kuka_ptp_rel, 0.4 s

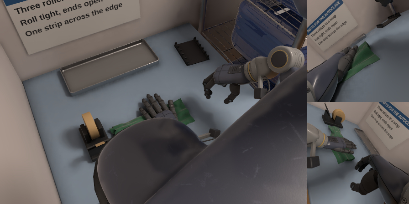R joints 6 -5 5 117 34 -81 -47, 399 -153 921, 10 9 -99, 76 63 14, 40, tips 15 19 125, 23 74 126, 7 74 125, -10 40 66, -22 39 59. L joints 20 -8 -57 79 -79 -35 88, 457 2 801, 50 -6 -87, -87 -3 -50, 29, tips 56 -104 74, 27 -144 96, 4 -153 102, -17 -145 97, -40 -122 86. Torso joints 659. Base. Camera -54 265 1643, 57 -25 -78, -44 -90 -3

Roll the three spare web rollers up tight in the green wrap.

R: PTP_REL {A1 0.00, A2 0.04, A3 0.00, A4 -0.05, A5 -0.01, A6 0.00, A7 0.01}
R: GRIP(40.2)
L: PTP_REL {A1 0.02, A2 3.16, A3 -2.17, A4 -1.25, A5 3.19, A6 -1.60, A7 -0.14}
